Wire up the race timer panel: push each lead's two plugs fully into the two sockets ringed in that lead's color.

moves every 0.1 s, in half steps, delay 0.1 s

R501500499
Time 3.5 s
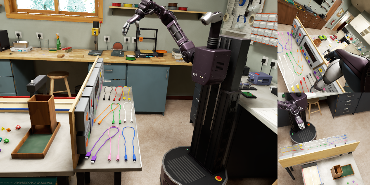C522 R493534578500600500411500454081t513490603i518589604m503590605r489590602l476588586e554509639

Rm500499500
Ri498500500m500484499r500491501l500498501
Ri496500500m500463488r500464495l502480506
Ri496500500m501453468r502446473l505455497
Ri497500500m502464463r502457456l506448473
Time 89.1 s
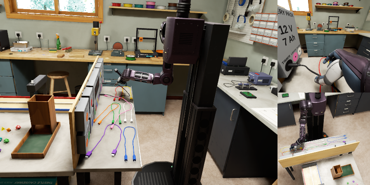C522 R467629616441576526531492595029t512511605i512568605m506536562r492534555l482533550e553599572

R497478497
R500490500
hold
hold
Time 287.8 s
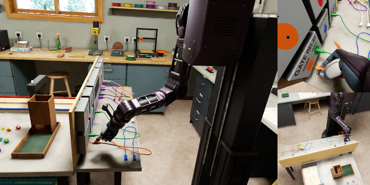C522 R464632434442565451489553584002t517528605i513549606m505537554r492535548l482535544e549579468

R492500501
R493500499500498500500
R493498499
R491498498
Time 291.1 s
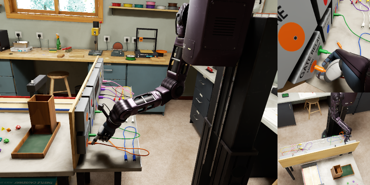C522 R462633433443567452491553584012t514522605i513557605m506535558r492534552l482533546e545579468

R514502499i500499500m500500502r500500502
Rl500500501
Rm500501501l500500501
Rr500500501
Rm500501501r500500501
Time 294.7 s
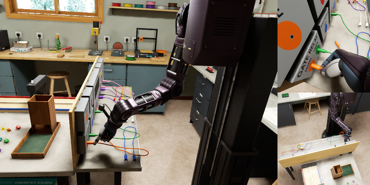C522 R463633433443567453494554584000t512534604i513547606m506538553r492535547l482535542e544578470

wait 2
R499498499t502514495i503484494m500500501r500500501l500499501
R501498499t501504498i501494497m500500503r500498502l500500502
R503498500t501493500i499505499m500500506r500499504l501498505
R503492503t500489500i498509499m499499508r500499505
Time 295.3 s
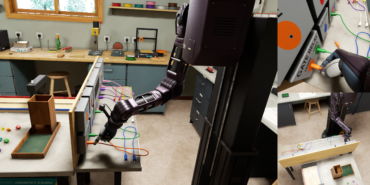C522 R463632433443567453494554584000t512533604i514548606m506538554r491534548l481535544e544579470

R508480512t501489500i499509499l500499503
R516470525t500493500m500499503
R528468541t500498500i500502500m500500501r500500502l500500501
R538472550m500500501l500500501
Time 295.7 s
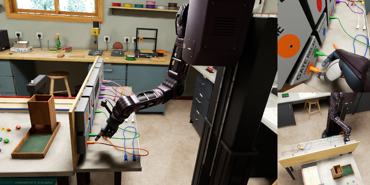C522 R465628436443567453494554584012t513522604i513556605m505537561r491534552l481534548e546579473

R537480543r500500502l500500501
R526488528r500500502l500500501e522498533
R511494512
R503498503l501500501
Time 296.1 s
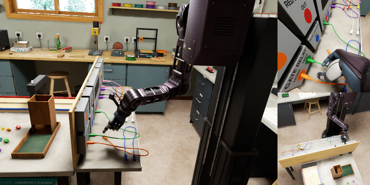C522 R471624444443567453494554584012t512522604i513556605m505537562r491534555l481533549e554579481

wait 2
Rl500499501
hold
R500502497
hold
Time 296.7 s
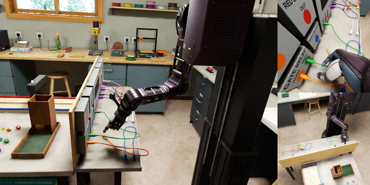C522 R471624445443567453494554584012t512523604i513556605m505537562r491534555l482533550e554579482

hold
hold
B501503500
B502511500
B505523500
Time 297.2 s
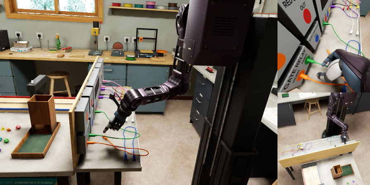C522 R471625444443567453494554584012t512522604i513556605m505537562r491534555l482532550e554579481

B508535500
B510545500
B512553500
B513560501
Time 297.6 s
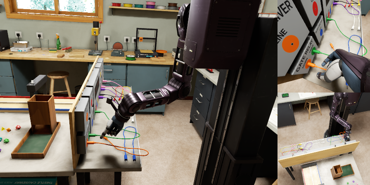C522 R470624430443567453493554584012t512523604i513556605m505537562r491534555l482532550e552579467

R499500501 B514563501
B514564500
B514562500
B513558500
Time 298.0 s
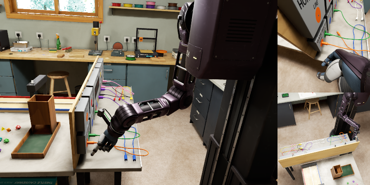C522 R466624403443567453493553584012t512523604i513556605m505537562r491534555l482532550e549579441

B512552500
B509543500
B507533501
R502500504500500500500 B505521501
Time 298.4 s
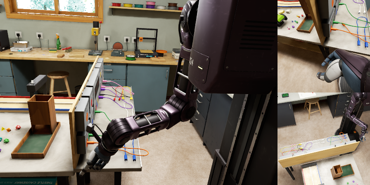C522 R463625380443567453494553584012t512523604i513556605m505537562r491534555l482532550e546579418

B502509500
hold
hold
hold
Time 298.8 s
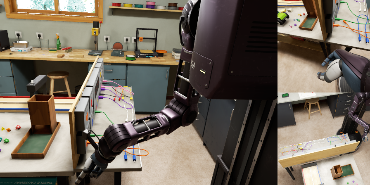C522 R462625374443568453494553585012t512523604i513556605m505537562r491534555l482532550e545579412

hold
hold
R502500510503502500500
R505500528504504498500
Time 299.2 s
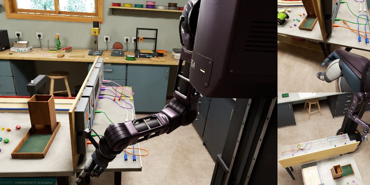C522 R462625375443567453493553584012t512523604i513556605m505537562r491534555l482532550e545579412

R509500556507506498500
R512500580511508499500
R515500601515510498500e532494536
R515500610517512496500e540494522
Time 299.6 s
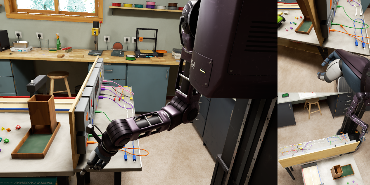C522 R464625385442570458497549587012t512523604i513556605m505537562r491534555l482532550e548578417

R517502611517514496500e539494516
R517502611518514497500e535494515
R517502614518514497500e532492518
R517500614518512497500
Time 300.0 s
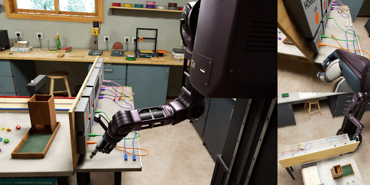C522 R467625408440575472506539592012t512523604i513556605m505537562r491534555l482532550e555577421

R518500615518514497500
R517500614517514496500
R515502612517514496500e507484546
R515502612517514496500e503482548
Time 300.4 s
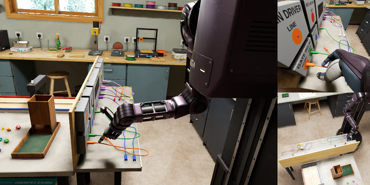C522 R471625432440579486515528595012t512523604i513556605m505537562r491534555l482532550e559575427

R515506610518514497500e500486540
R512514601520518496500e490492523
R503534578521524495500
R495550551519528493500
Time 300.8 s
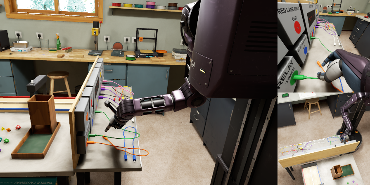C522 R474627455442581502525516595012t512523604i513556605m505537562r491534555l482532550e559572435

R490560523517528493500e439526443
R489560506515526495500e434524436
R490548496511520497500
R493532496508514497500
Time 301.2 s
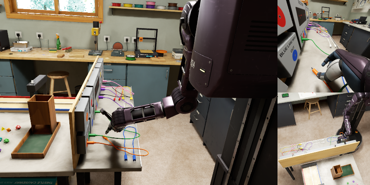C522 R473638463447582522543504590012t512523604i513556605m505537562r491534555l482532550e548576427

R496516499
R499506499501504499500
hold
hold
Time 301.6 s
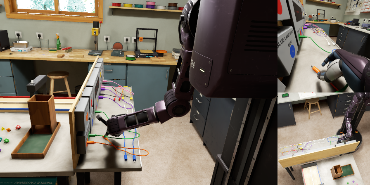C522 R472642463450582528549500587012t512523604i513556605m505537562r491534555l482532550e541577423

R500500497
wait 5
R501498499
hold
R501498499
hold
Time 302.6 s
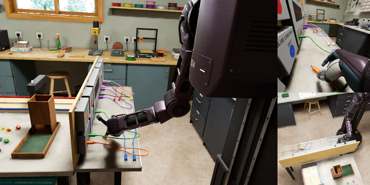C522 R472642463450582528549500587012t512523604i513556605m505537562r491534555l482532550e541577423

hold
R496502502503504500500
R493506505505508497500
R488514508507512495500
R485520508508514494500
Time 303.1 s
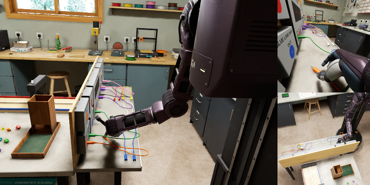C522 R471643464452582532552497585012t512523604i513556605m505537562r491534555l482532550e539577422

R486522506507510495500
R492522503
R496520502
R497514500
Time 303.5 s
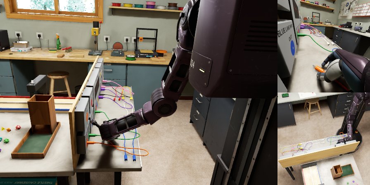C522 R469648466456582537557493582012t512523604i513556605m505537562r491534555l482532550e529576420

R500508500
R500506500500500500500
hold
hold
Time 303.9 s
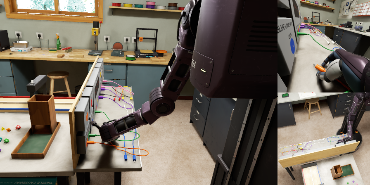C522 R469649466456582537557493582010t515524604i513556605m505537562r491534555l482532550e526575420

Rt497498500
R500506500t497502500i500496500
R501510499
R503512500t497502501i500496500
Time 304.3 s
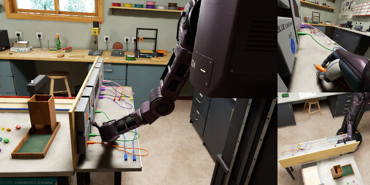C522 R468649466455581537557493582008t515525604i513555605m505537562r491534555l482532550e526575420

Rt497501501i500496500
Rt496501501i500496500
Rt496502500i500495500
Rt496501500i500495500
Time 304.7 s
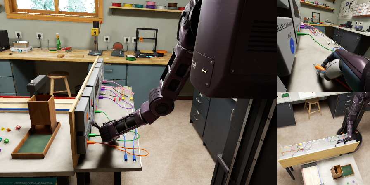C522 R469649466455581538557493582004t517528604i513552606m505537562r491534555l482532550e526575420

Rt496500500i500498500
Rt497506498i501493497m500500499r500500499l501500499
R499512499t498512496i502488495m500500497r500500497l501500498
Rt498515495i502485494
Rm500500497l501500498
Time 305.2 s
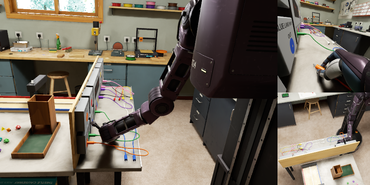C522 R469649466456581538557493582002t517529604i514550605m505537560r492534554l482533549e525575420

R501508499m500500497r500500498l501500498
R503502497497496500500r500500498
R507494495494490500500
R515476492492480503500m500500497r500500498l500500498
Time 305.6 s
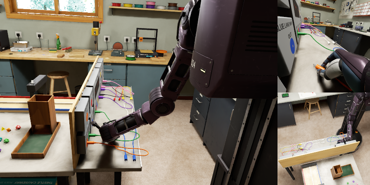C522 R468649466455581537556493583001t516530604i513550605m505537557r492534552l483533547e527575420

R519458493490472505500
R518444495489466506500t499511496i502487496r500500498l500500498
R513438498488464505500t500513496i502486495m500500498r500501498l500501498
R507434498486462504500
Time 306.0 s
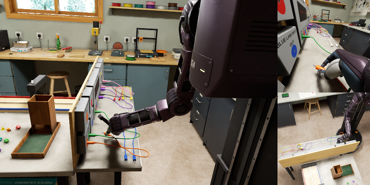C522 R472641465447582521538501592001t515530604i513550605m505537555r492534550l482533545e544576425

R504436501487462502500t501513495m500501498
R501436501487460502500r500501499l500501499
R503436500486462504500
R502430491483464504500
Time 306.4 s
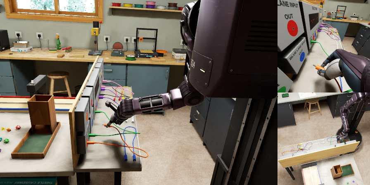C522 R472628464443582499513510599002t515530604i513550605m505538553r492535548l482534543e558571437

R501424477482466503500t501511496i502488495r500501499l500501500
R497422452475476502500t501513495i502486494e522454560
R494426428470486500500i502486495e508470539
R491438417473490500500i502487495e500484521
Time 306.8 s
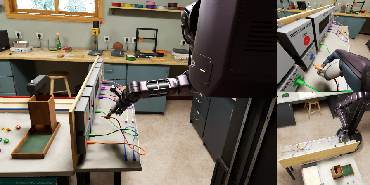C522 R473613458444579475493525597002t515530604i513549605m505538552r492536547l482535543e565562450

R488452420480486504500
R481474437489484506500
R473490458495482509500
R470498476t501508497i501491497
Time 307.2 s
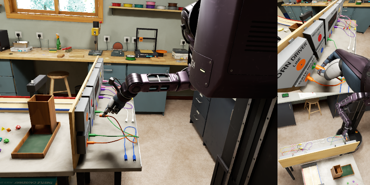C522 R470604443445574461483536592002t515530604i513550605m505538552r492536547l482535543e565560452

R472500489t501504499i501494499
R481500497m500499501r499500501
R491500498i501494498m500499502
R497500497r500500501l500499501
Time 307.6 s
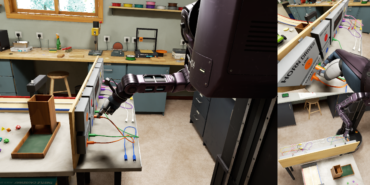C522 R465604441445573459479536591003t515529604i513550606m505537553r491536548l482535543e561562451

hold
hold
R496500496501500496500
R491500495501500493500
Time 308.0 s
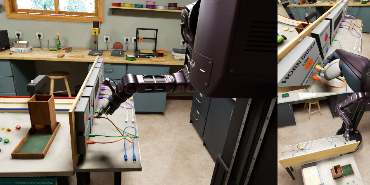C522 R465605441445573459479536591002t515529604i513550605m505537554r492536548l482534544e561562451

R487498494502502491500
R487498494501502493500
R491500495
R496500496500500497500
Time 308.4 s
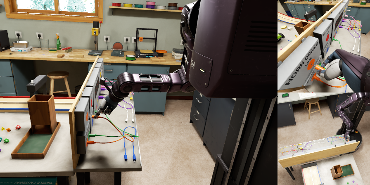C522 R463604440449576460482536591002t515529604i513550605m505537554r492536548l482534544e557563451

R497500497
R494500498
R491500498
R491498498
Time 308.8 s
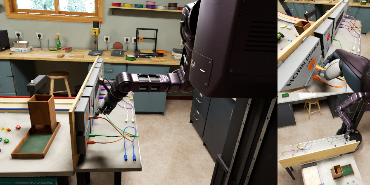C522 R462605440449576460482536591002t515529604i513550605m505537554r492536548l482534544e555563451

R491498498
R494500498
hold
R497500497t502507498
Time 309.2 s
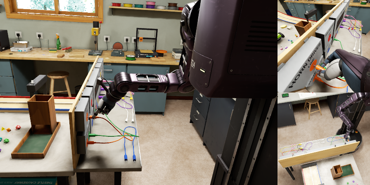C522 R461605440449576460482536591002t515529604i513550605m505537554r492536548l482534544e554563451

Rt502506498i501495498
Rt502507498i501494498
Rt502508498i501492498
Rt502509497i501491497m500501499r500500499l501501499
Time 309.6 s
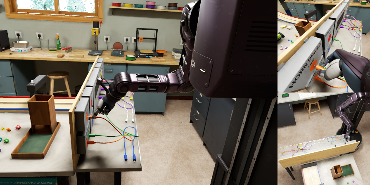C522 R461605440449576460482536591002t515529604i513550605m505537554r492536548l482534544e554563451

Rt503511496i502489496
Rt503512496i502488496l500501499
R497500497t503513495i502487495m500500499
R493498496500502500500
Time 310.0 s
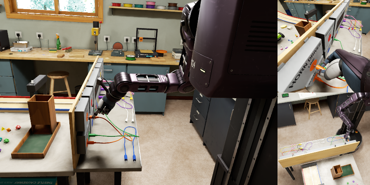C522 R461605440449576460482536591002t516530604i513550605m505538553r492536547l482535543e554563451

R488498495i502486495
R486498495e486500504
R488500495
hold
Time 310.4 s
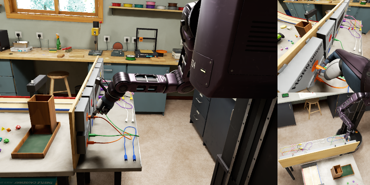C522 R459604440449576460483536592001t516530604i513550605m505538553r492536547l481535543e552564451

R493500496
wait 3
R494500498t502508497i501491497
R497500497t500501500i500499500
Rt500498500i500502500
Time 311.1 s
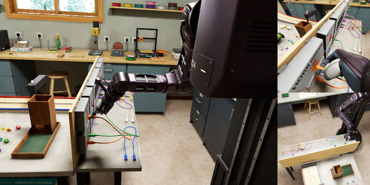C522 R459604440449576460483536592001t515530604i513550605m505538553r492536547l481535543e552564451

R499500499t500496500i500504500
Ri500504500
R503500497
R510502498500506497500t499498501m500499504r500500501l501498502
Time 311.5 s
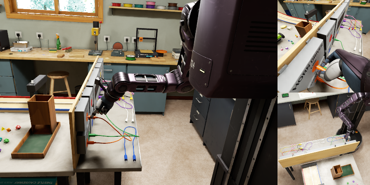C522 R459604440449576460483536591007t515527604i513554605m505538553r492536547l481535543e552564451

R517502499501510496500t499497501m500500505r500497503l500499502
R521504500501512496500t498497501m500499503r500498505l500498505
R520504499501512496500t498498500m500500505r500499503l500500503
R513502498501508496500r500500502l500500502
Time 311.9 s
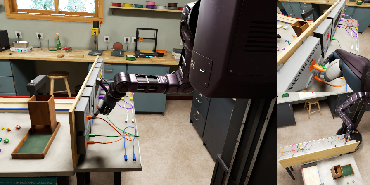C522 R462605440448577463488536592010t514524605i513556606m505537557r492534550l482534545e554564450

Rm500500504r500500502l500500501
Rl500500501
Rm500500502r500500502l500500501
Rr500500502l501500501
Rl501499502
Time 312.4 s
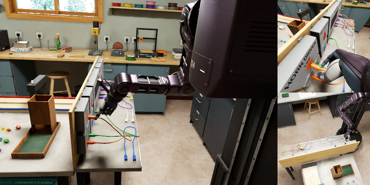C522 R464605440449578465492536593011t513523604i513556606m506537562r492534554l481534548e554565449

hold
R501500499t500505500i500494500
R501502499
Rt500505500i501493500
Rt500504500i501493500
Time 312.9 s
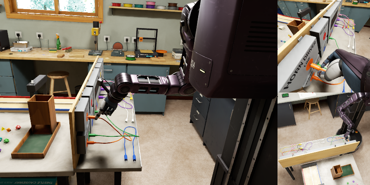C522 R464605440449578465492536593005t513527604i513551606m506537562r492534555l482533550e554565449

Rt500504500i501493500
Rt500504500i501494499
Rt500505500i500497499
Rt500505498i501493498
